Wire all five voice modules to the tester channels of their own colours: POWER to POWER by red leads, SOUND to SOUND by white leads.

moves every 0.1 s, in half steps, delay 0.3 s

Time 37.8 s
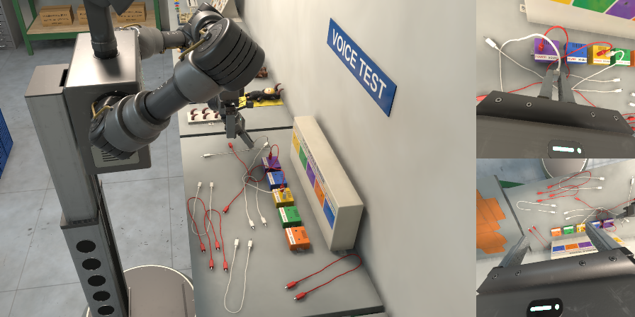C537 R487655498500600500481500598110e489577435 L512740592559580487494489401012e460660662

L556544502508502463500
L541544503506502471500
L520530501
hold
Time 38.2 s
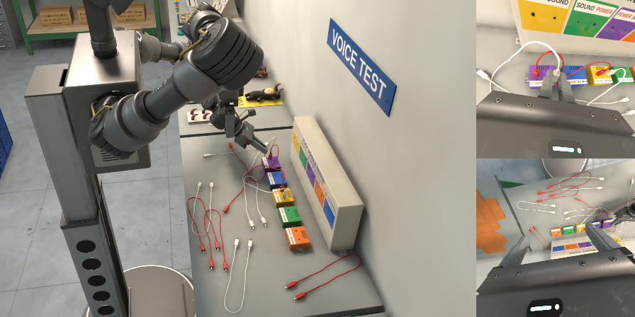C537 R486655498500600500481500598110e489578435 L525745591579561489489496401012e451680661

L499504498500500497500
hold
L500502500
hold
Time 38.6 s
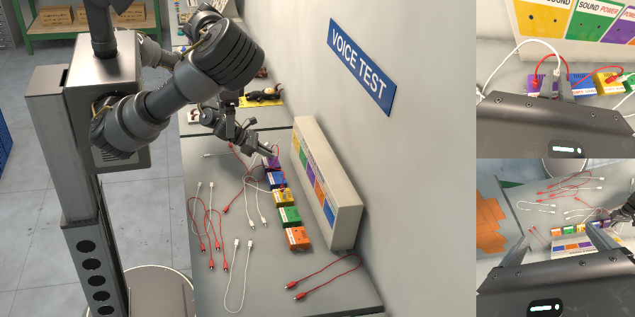C537 R487655498500600500481500598110e489577435 L530751592586550490488500401012e450688656

hold
L500508500
L500514500
L500518500
L500516500
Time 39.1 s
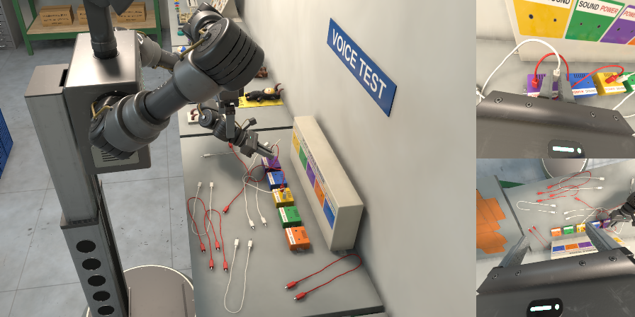C537 R487655498500600500481500598110e489577435 L530751592586550490488500401012e450688655

L500516500
L500516500
L497522500
L500530500
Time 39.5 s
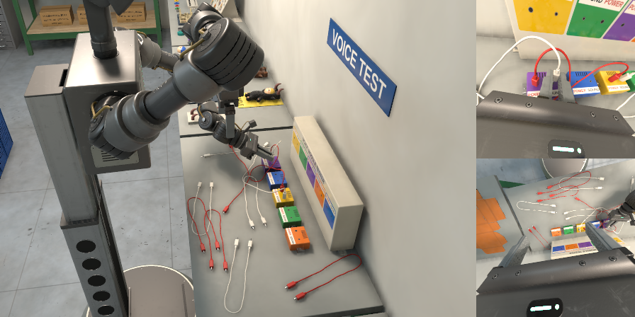C537 R487655498500600500481500598110e489577435 L530754592586550490488500401012e450690654

L500534500
L500536500
L500532500
L498528501
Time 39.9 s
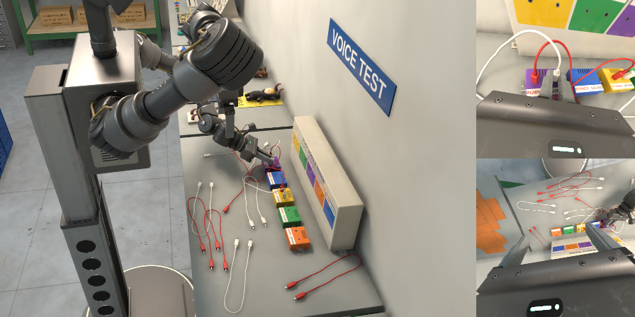C537 R486655498500600500481500598110e489577435 L530757592587549490488500401012e450692652

L498514501
L498500501
L498496501
hold
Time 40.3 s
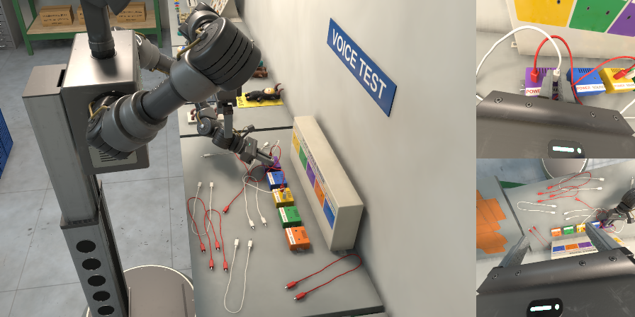C537 R485654498501600500481500598110e489577435 L530758592588547490489500401012e449694651

hold
hold
hold
L498496501500500500512
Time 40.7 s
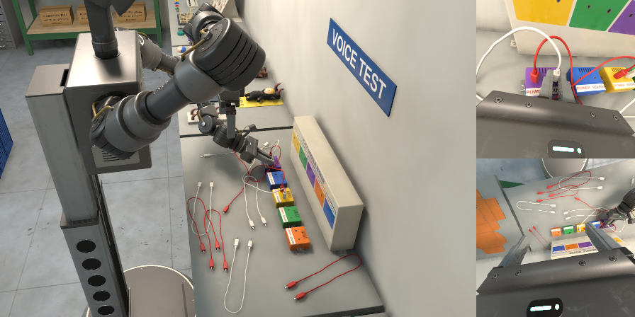C537 R487655498500600500481500598110e489578435 L530758592586550490488500401012e449692652

hold
hold
hold
hold
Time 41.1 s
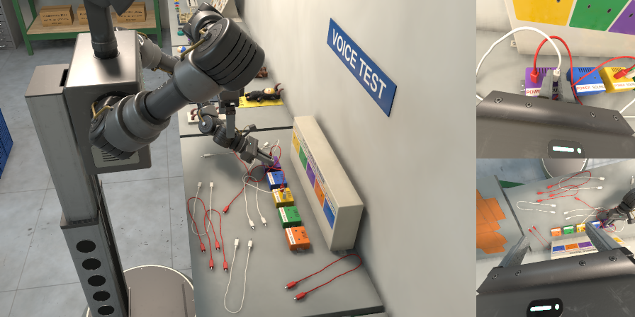C537 R487655498500600500481500598110e489577435 L530758592586550490488500401012e449692652

hold
R505520504497508500476e503496510 L486492500
R513554511496524498500e514500534 L457472506
R519586521492542496460e538518561 L432450519488494511500
